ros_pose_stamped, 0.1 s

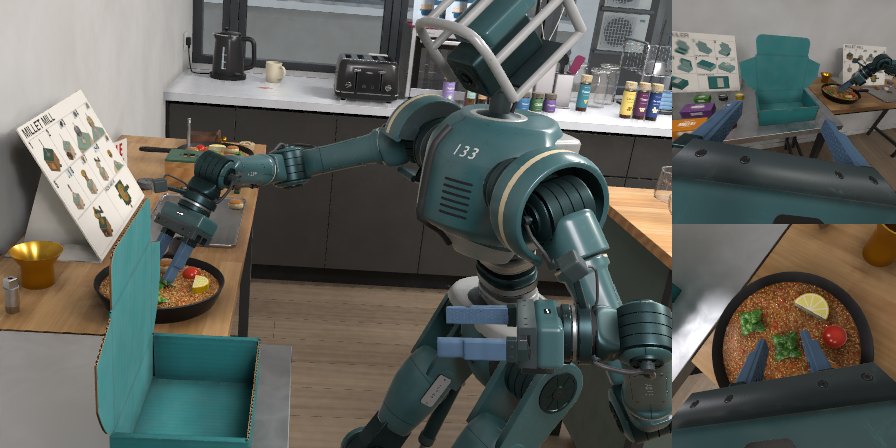R 597 -141 57, 51 28 -81, 48 -88 0, 46. L 343 447 222, 83 -53 -17, -56 -82 -15, 110. Base. Camera 764 1106 621, -35 -87 -34, -94 34 8
right_pose: {position: {x: 0.5966, y: -0.1411, z: 0.0572}, orientation: {x: -0.923, y: -0.234, z: -0.295, w: 0.076}}
right_gripper: {position: 0.0460}
left_pose: {position: {x: 0.3427, y: 0.4475, z: 0.2221}, orientation: {x: 0.715, y: -0.270, z: 0.631, w: 0.135}}
left_gripper: {position: 0.1100}
base: {forward: 0.0000, left: 0.0000, turn_left: 0.000}

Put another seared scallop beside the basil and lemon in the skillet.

right_pose: {position: {x: 0.5863, y: -0.1607, z: 0.0844}, orientation: {x: -0.930, y: -0.210, z: -0.293, w: 0.070}}
left_pose: {position: {x: 0.3425, y: 0.4476, z: 0.2221}, orientation: {x: 0.715, y: -0.269, z: 0.631, w: 0.135}}
base: {forward: 0.0000, left: -0.0001, turn_left: 0.000}
